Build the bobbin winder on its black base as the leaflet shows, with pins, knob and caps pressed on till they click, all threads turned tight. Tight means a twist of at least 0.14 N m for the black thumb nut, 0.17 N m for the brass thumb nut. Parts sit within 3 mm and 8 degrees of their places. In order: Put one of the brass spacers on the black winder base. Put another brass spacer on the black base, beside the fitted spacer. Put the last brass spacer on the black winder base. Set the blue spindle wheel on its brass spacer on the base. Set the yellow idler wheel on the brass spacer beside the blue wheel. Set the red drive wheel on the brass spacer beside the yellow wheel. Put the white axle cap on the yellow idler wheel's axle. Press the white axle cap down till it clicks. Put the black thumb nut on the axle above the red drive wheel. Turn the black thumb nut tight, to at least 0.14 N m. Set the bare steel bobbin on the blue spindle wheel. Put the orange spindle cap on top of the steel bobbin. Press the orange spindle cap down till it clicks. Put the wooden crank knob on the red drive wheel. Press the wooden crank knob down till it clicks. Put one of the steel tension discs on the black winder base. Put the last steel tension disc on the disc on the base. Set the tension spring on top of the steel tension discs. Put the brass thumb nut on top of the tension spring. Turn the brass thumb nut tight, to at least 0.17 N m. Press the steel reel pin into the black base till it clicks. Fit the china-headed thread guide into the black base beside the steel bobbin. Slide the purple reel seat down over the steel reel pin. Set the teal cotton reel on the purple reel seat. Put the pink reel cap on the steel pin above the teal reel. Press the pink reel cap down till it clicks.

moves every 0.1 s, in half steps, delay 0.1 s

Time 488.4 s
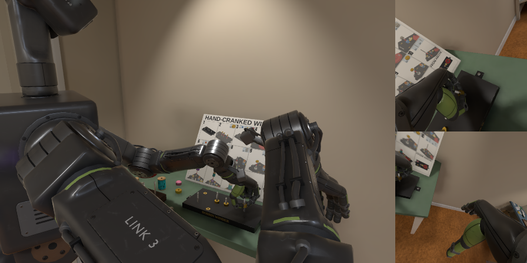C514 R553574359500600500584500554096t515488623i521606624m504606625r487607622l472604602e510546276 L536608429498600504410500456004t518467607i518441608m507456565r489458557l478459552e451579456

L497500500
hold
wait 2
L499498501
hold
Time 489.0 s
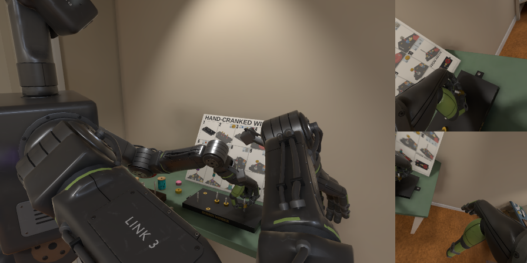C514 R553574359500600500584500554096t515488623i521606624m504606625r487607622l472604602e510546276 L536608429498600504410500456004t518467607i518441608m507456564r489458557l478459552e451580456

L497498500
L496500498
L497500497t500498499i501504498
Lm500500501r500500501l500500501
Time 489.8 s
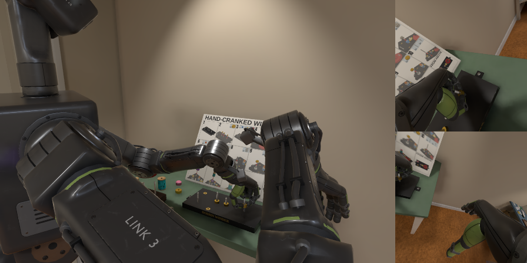C514 R553574359500600500584500554096t515488623i521606624m504606625r487607622l472604602e510546276 L536608429498600504410500456004t518467607i519441608m506455565r490458558l478459553e451580456

L501498501m500500501
Lm500499500
L499498499
hold
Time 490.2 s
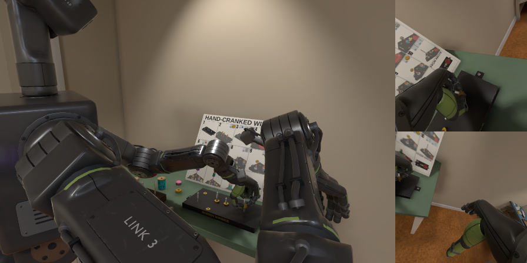C514 R553574359500600500584500554096t515488623i521606624m504606625r487607622l472604602e510546276 L536608429498600504410500456004t518468607i519441608m506456564r490458558l479459552e451579456

L499498499
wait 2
L497498500
L497498503
hold
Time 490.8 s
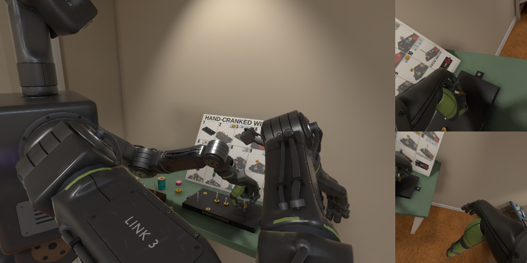C514 R553574359500600500584500554096t515488623i521606624m504606625r487607622l472604602e510546276 L536608429498600504410500456005t518467607i519441608m506455564r490458558l479459552e451580456

L494498500t499498499i500504498m500501501
L493500498m500501502r500500501l500500501
L496500496
L498500494t500498499
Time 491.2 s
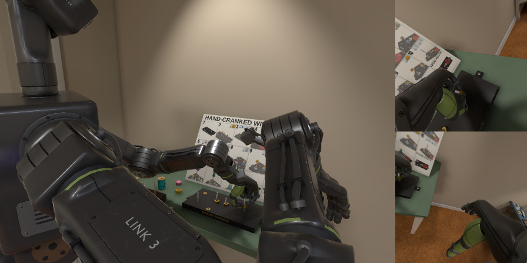C514 R553574359500600500584500554096t515488623i521606624m504606625r487607622l472604602e510546276 L536608429498600504410500456004t517467607i518441608m506455565r490458558l479459552e451580456

L500500494i501505498
L502500496t500497499
L503500497m501500500r500500499
L504498499t500497498l500500499
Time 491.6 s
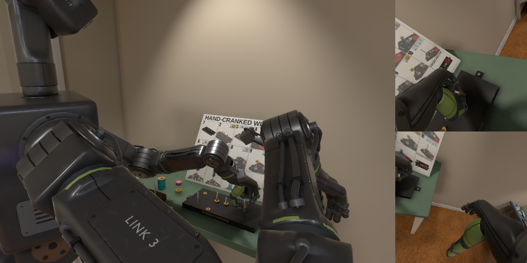C514 R553574359500600500584500554096t515488623i521606624m504606625r487607622l472604602e510546276 L536608429498600504410500456004t517467607i518441608m506456565r490458559l478459553e451580455

L501498501
hold
L499498499
L497498497
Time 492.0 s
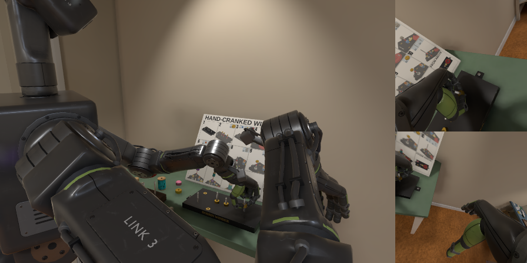C514 R553574359500600500584500554096t515488623i521606624m504606625r487607622l472604602e510546276 L536608429498600504410500456004t517468607i518442608m507456564r490458558l478459552e451580455

hold
hold
hold
L497498500
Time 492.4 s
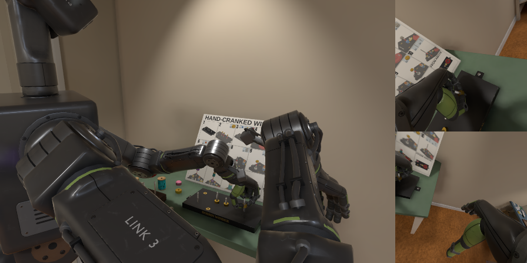C514 R553574359500600500584500554096t515488623i521606624m504606625r487607622l472604602e510546276 L536608429498600504410500456004t517468607i518441608m507456564r490458558l478459552e451580456

hold
hold
hold
hold
